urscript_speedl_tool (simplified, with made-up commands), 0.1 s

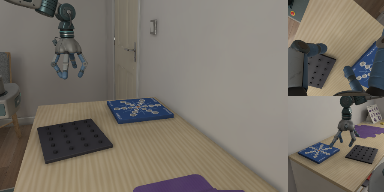R -326 208 978, 2 100 0, 99 -2 14, 60, tips 0 -40 157, 124 0 138, 0 39 158, -124 0 138. Base. Camera 403, 1 29 96, 100 -3 0

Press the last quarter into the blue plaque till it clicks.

speedl(in_tool([-0.004, -0.042, -0.012, 0.04, -0.02, 0.00]), a=5)
rq_move(159)
set_thumb([0.000, 0.000, 0.000])
set_index([0.000, 0.000, 0.000])
set_middle([0.000, 0.000, 0.000])
set_ring([0.000, 0.000, 0.000])
set_base([0.000, 0.000, 0.00])
